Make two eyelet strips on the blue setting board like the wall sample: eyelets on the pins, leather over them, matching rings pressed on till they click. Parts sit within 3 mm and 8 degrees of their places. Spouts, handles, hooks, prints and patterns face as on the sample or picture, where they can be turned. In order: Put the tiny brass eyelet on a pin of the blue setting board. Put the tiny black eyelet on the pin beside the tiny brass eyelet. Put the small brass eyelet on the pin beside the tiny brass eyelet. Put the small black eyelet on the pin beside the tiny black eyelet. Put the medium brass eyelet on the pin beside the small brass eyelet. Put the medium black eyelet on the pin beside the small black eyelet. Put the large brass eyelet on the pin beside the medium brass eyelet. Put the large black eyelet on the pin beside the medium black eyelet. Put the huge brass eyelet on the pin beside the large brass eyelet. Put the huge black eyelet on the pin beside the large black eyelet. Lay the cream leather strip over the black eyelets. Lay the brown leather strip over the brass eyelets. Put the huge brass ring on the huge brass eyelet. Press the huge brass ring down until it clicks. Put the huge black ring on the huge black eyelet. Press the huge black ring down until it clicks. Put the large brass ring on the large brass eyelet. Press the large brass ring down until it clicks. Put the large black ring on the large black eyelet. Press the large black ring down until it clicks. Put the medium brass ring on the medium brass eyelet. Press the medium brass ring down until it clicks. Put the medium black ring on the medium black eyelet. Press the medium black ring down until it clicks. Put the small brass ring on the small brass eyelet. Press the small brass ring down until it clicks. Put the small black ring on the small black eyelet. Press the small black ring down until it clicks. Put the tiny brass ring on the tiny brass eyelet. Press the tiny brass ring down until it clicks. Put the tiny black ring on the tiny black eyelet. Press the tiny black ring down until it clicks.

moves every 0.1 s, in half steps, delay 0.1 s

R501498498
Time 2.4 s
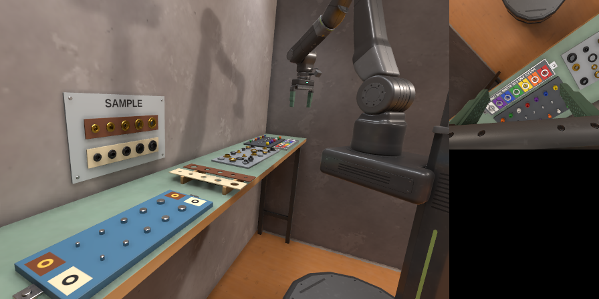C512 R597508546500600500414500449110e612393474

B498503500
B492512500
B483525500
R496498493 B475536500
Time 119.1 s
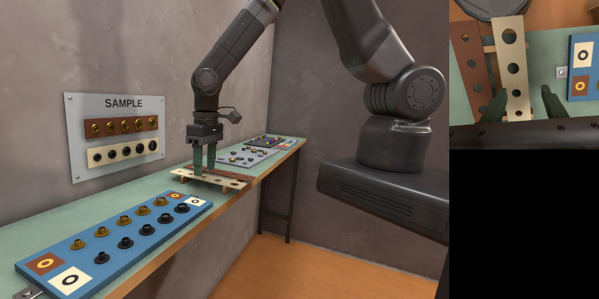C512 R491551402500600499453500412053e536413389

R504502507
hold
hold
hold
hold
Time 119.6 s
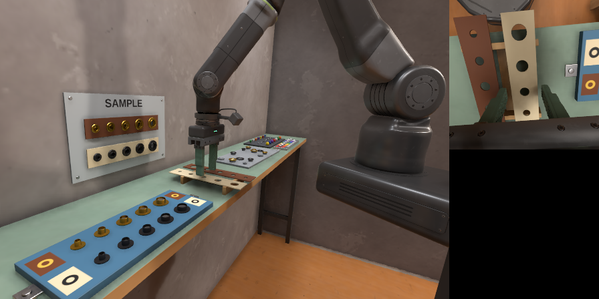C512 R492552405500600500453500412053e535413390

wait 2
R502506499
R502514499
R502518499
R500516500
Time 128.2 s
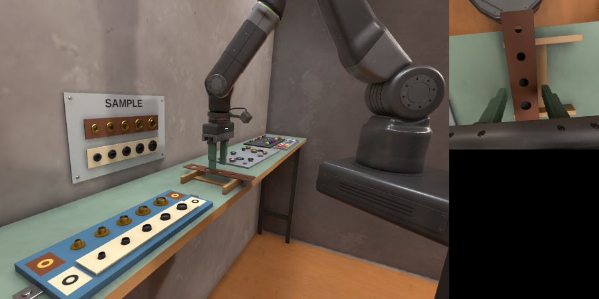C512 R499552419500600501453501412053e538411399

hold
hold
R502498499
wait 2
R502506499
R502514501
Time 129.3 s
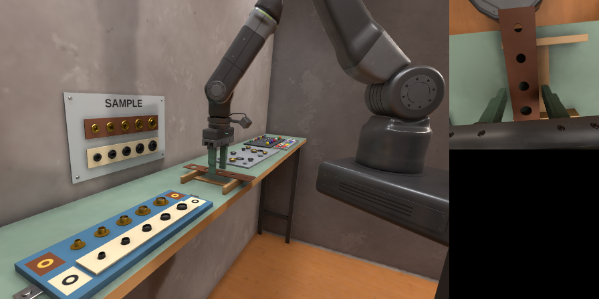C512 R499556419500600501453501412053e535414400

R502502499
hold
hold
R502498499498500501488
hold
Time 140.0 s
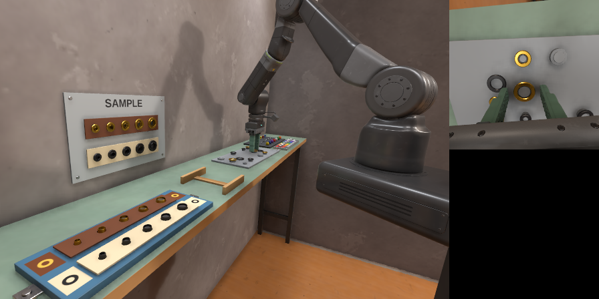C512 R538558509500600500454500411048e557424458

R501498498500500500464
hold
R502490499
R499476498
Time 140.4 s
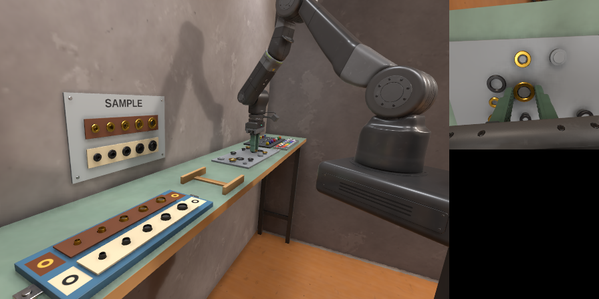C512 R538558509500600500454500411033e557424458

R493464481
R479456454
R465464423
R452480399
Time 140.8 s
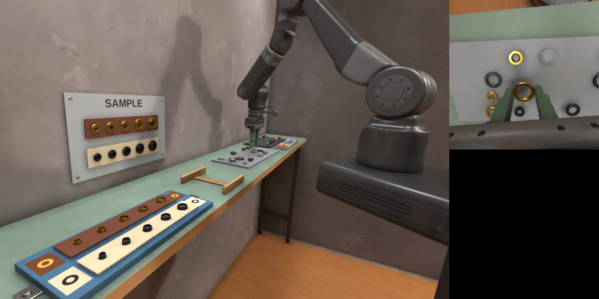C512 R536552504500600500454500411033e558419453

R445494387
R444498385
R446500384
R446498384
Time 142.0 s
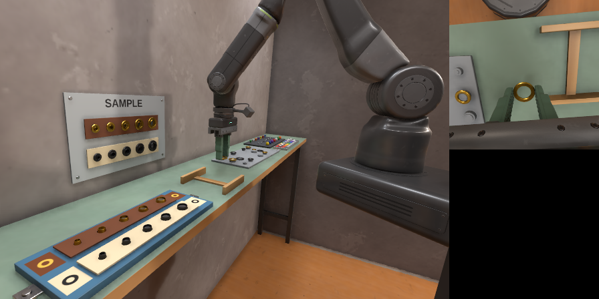C512 R501549432501600500454501411033e540410407

R444500385
R445498387
R447498386
R446500384
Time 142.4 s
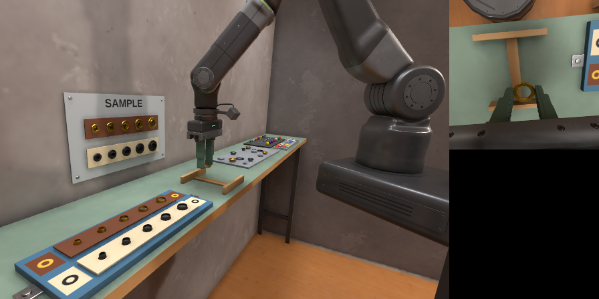C512 R489549407500600500454501411033e536412392

R445500387
R447500388
R452504397
R458510414
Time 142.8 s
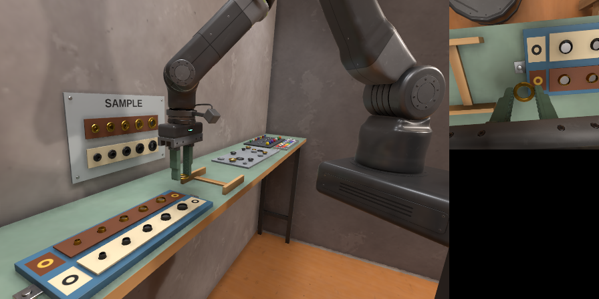C512 R477550382501600500454501411033e533417377

R472518441
R486524471
R497520490
R500508500
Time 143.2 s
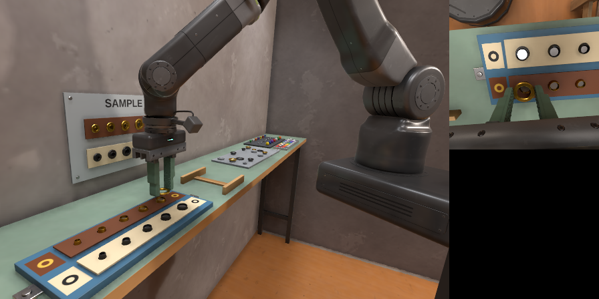C512 R470553368500600500454500411033e529423369

hold
hold
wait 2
R503500503
hold
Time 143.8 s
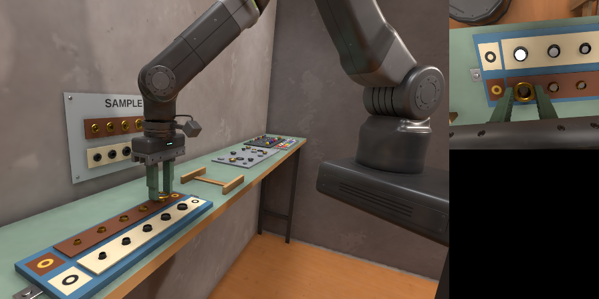C512 R470555368500600500454500411033e528424369

hold
hold
R500502500
R498508501
R498510501
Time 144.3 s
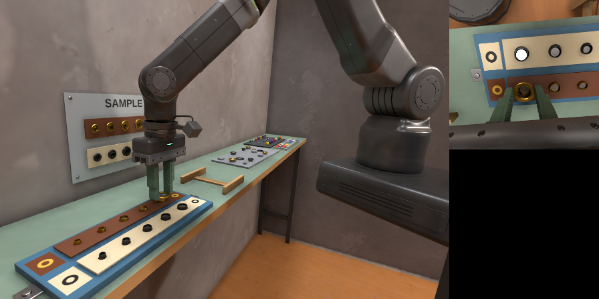C512 R470555369500600500454500411033e528424369

R500510500
R502506501
R502504501
hold
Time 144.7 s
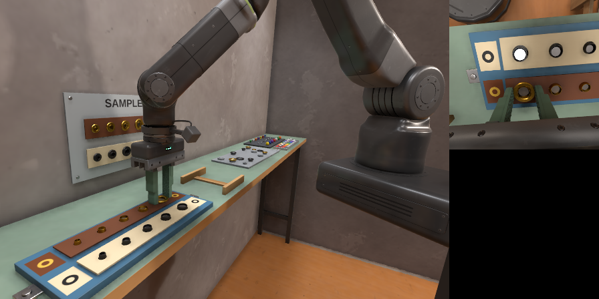C512 R470557369500600500454500411033e527425369

hold
R502500499500500500510
R502500499500500500506
hold
hold
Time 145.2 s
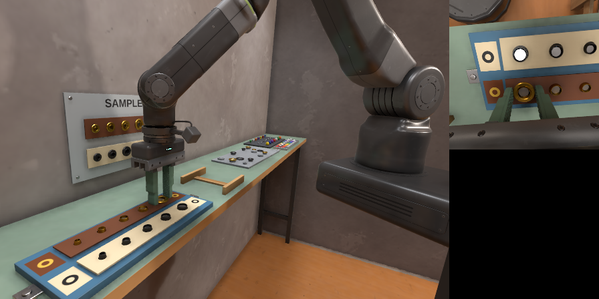C512 R470557369500600500454500411043e527426369

R501496502
R502492501
R502490501
R502490499
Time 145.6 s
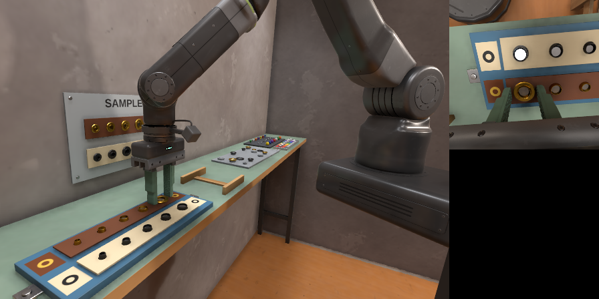C512 R470557369500600500454500411039e527425369

hold
hold
hold
R502498501500500500486
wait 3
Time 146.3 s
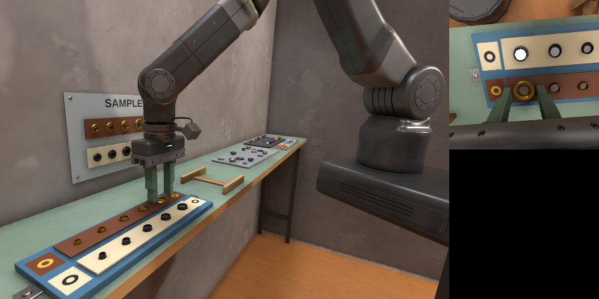C512 R470556369500600500454500411039e528424369

hold
hold
R501502502
R501508502
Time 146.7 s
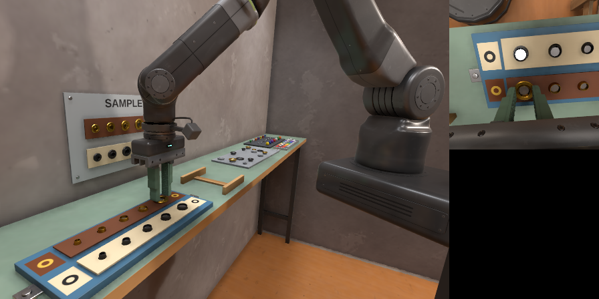C512 R470556369500600500454500411025e528424369

R501514502
R502516501
R502524501
R502530501
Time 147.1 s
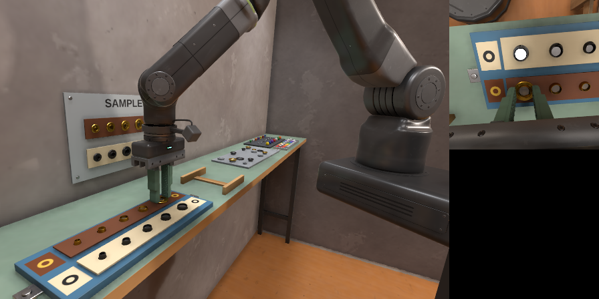C512 R470557369500600500454500411025e527425369

R502532501
hold
R502528501
R502520501
R502512501
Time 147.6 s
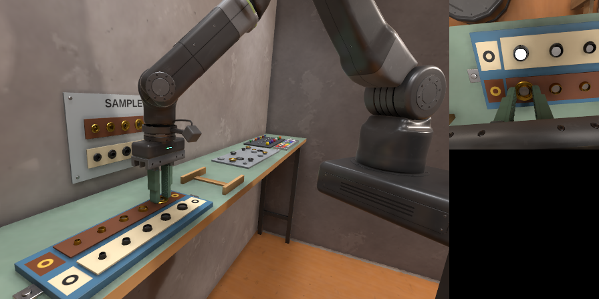C512 R470557369500600500454500411025e527426369

R502506501
R502502501
hold
hold
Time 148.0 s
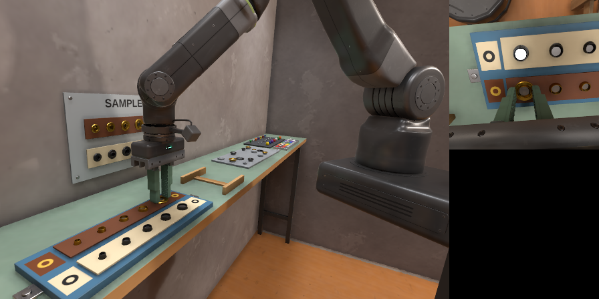C512 R470557369500600500454500411025e527425369

R502486501500500500517
R506472509
R518464537
R533466570
R547478597
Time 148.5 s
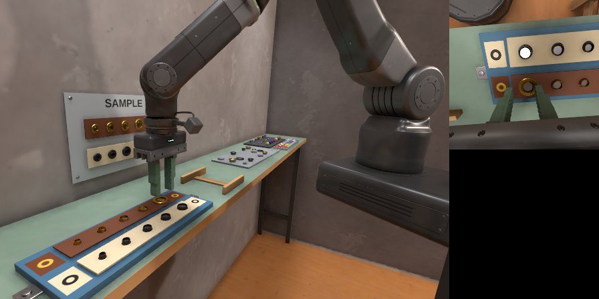C512 R471552372500600500454500411042e530422372

R555490612
R556498617
R557500619
R559500619
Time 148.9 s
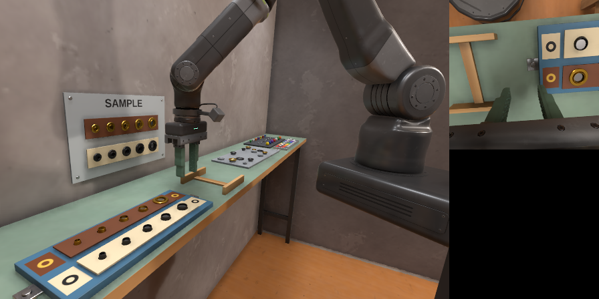C512 R482549394500600499454500411042e534415385

R559498619
R558498617
R556500617
R556500617
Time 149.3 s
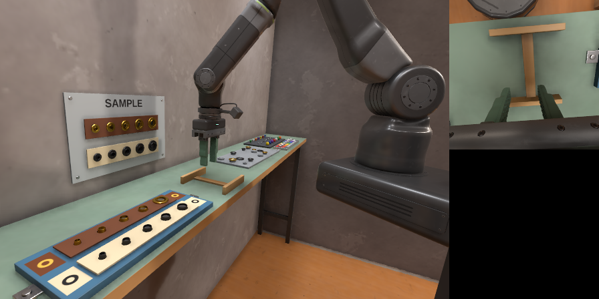C512 R494549420500600499454499411042e537411400

R559498619
R557498619
R556498617
R556500615
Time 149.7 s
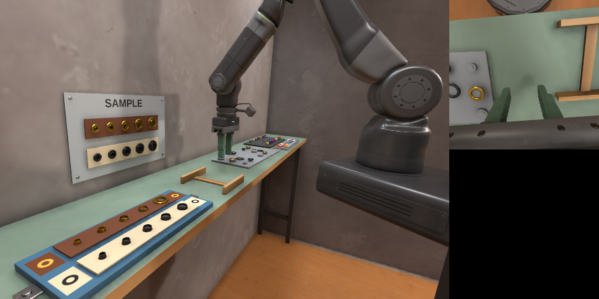C512 R506549445500600499454499411042e542411416

R555500613
R549506599
R539514576
R523522546
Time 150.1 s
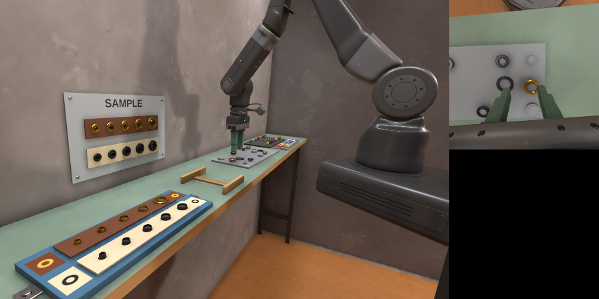C512 R517550469500600499454499411042e547412431

R510524520
R503516503
hold
hold
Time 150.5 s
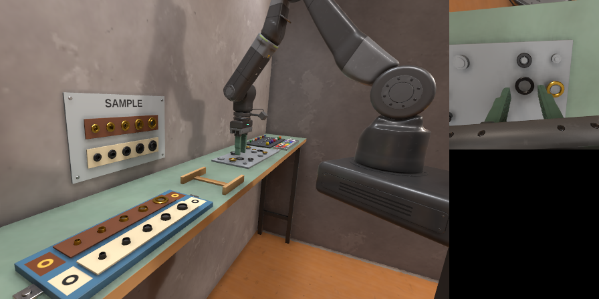C512 R520555475501600500454500411042e546416437

hold
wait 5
R501504498
R501510498
R504516499
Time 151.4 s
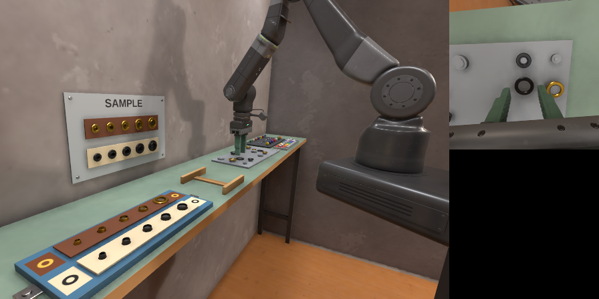C512 R520555475500600500454500411042e546416437

R504518499
R504516499
R502510499
R502506499
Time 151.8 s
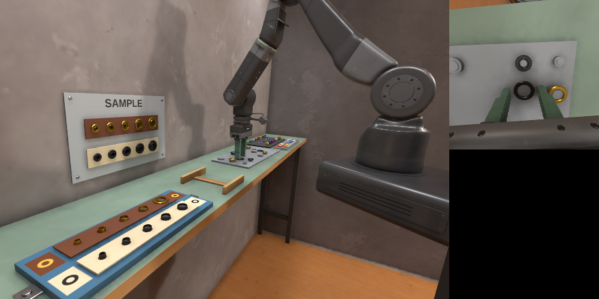C512 R520559475501600500454500411042e544418438

R502504499
hold
hold
hold
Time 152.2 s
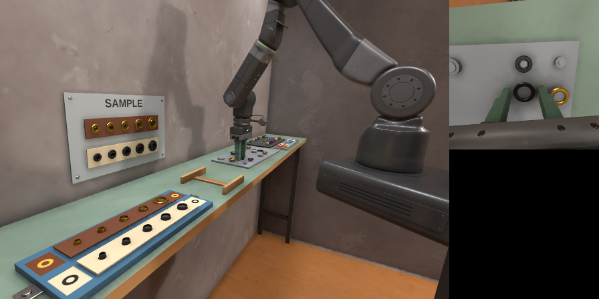C512 R520560475501600500454500411042e543419439

R502498499501500502460
R502500499501500502460
R501500498500500500460
hold
hold
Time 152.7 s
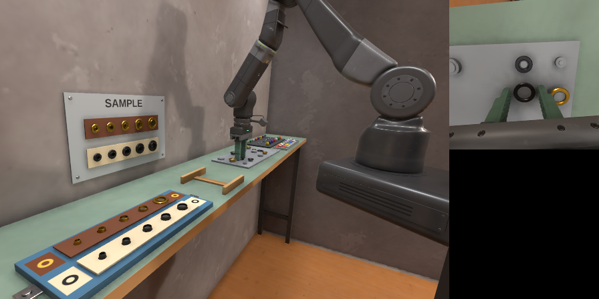C512 R520560475500600500454500411042e543419439

R502498499500500500490
R502490499500500500490
R502478499500500500490
R499462488
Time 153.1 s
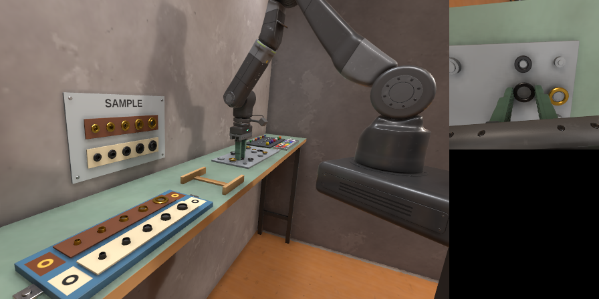C512 R520559475500600500454500411032e544419438

R491450465
R480454435
R470472404
R464488388
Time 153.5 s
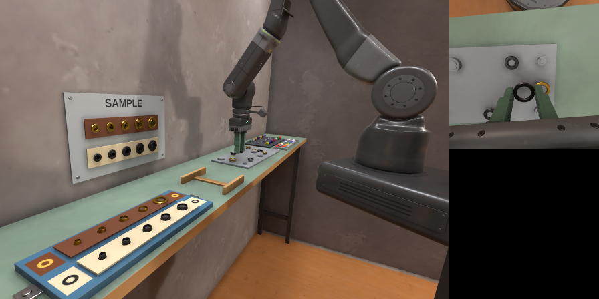C512 R518551468500600500454500411032e547412431

R462496384
R464498383
R464500383
R462500384
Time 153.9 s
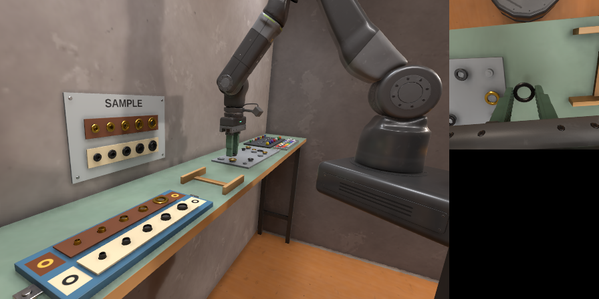C512 R510549444501600501454501411032e543409415

R462498384
R464498383
R464498383
R462500384
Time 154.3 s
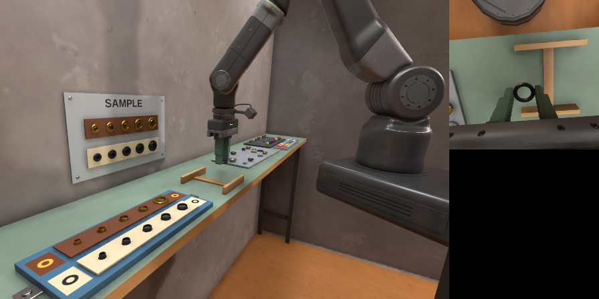C512 R502549419500600501454501411032e540409399

R462500384
R462500384
R462500384
R463500386
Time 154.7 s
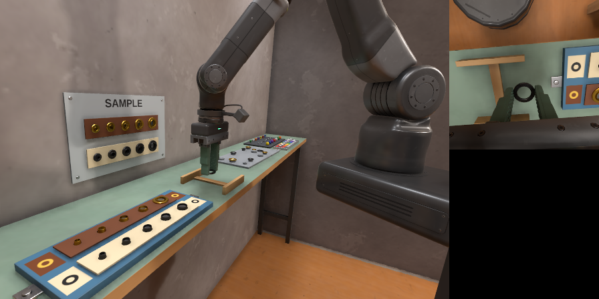C512 R494549393500600501454501411032e539411383

R464500388
R467504399
R473512416
R482518443
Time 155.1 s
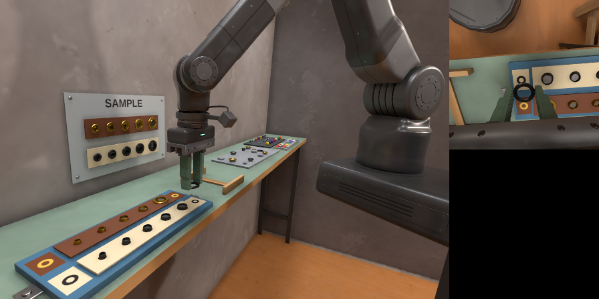C512 R486550370500600501454501411032e537415370

R493522473
R498518492
R500508500
hold
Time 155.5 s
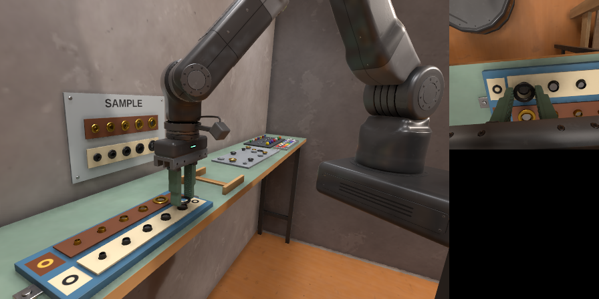C512 R483554361500600500454500411032e535419365

hold
R502500501
hold
R503500503
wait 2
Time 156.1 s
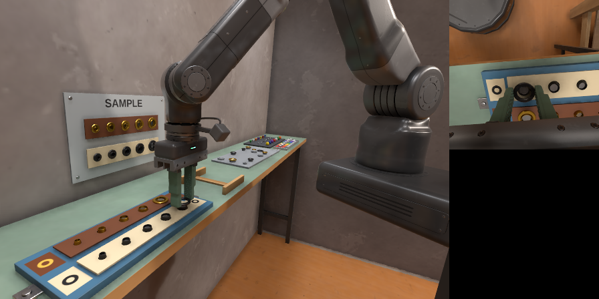C512 R483555362500600500454500411032e535419365

hold
R501504502
R501508502
R500512500
R502510499
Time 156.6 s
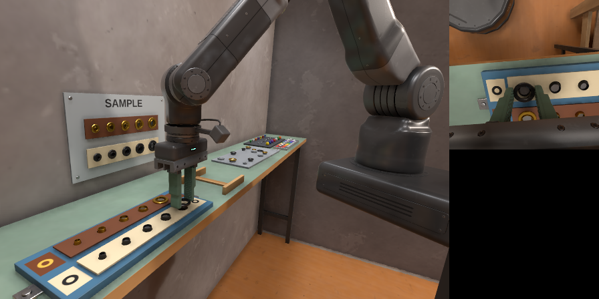C512 R483556362500600500454500411032e534420364

R502506501
R502502501
hold
R500500500
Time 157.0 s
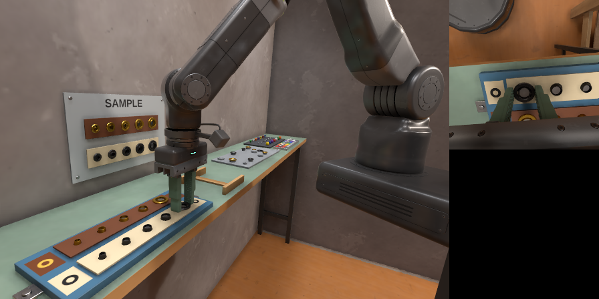C512 R483557362500600500454500411032e533421364

hold
hold
R502500501500500500510
R502500501500500500507
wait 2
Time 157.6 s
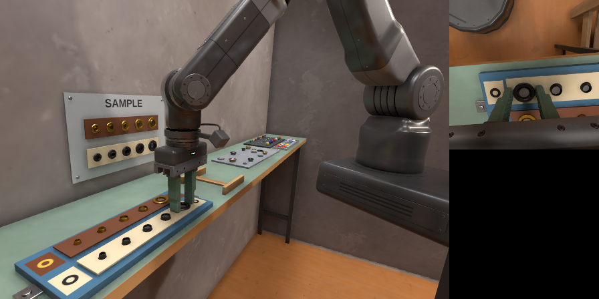C512 R483558362500600500454500411043e533421364

hold
R501494502
R501490502
R501490502
